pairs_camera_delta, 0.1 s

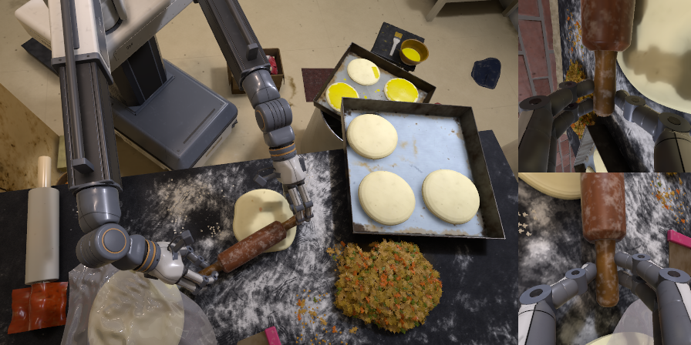R -119 223 697, 60 40 69, 44 56 -71, 16, tips 0 -16 144, 12 18 146, -12 18 146. L 97 102 738, 27 93 27, -27 -20 94, 18, tips 0 18 145, 12 -18 146, -12 -17 146. Camera 774, 9 -35 -93

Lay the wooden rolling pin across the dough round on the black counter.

R: position x=+11 y=-38 z=-7 rotation rx=-1.7 ry=-1.2 rz=+4.0 grip=-15 thumb thumb_x=+0 thumb_y=+20 thumb_z=-9 index index_x=+0 index_y=-19 index_z=-7 middle middle_x=+0 middle_y=-19 middle_z=-7 | L: position x=+18 y=-21 z=+0 rotation rx=-1.7 ry=-1.2 rz=+4.0 grip=-15 thumb thumb_x=+0 thumb_y=-20 thumb_z=-9 index index_x=+0 index_y=+16 index_z=-6 middle middle_x=+0 middle_y=+15 middle_z=-6
